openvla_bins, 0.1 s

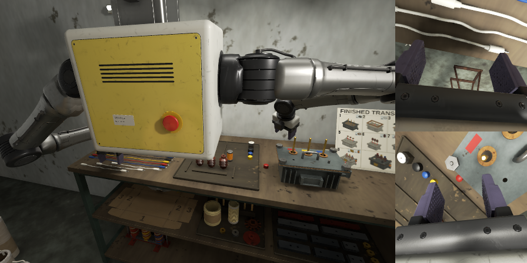R 390 1 885, 28 65 70, 58 47 -67, 56. L -443 147 1022, 4 92 38, 97 5 -22, 94. Base. Camera 573, -4 -92 -38

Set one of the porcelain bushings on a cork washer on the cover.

110 131 133 125 136 140 152 128 128 128 128 128 128 255 128 128 128
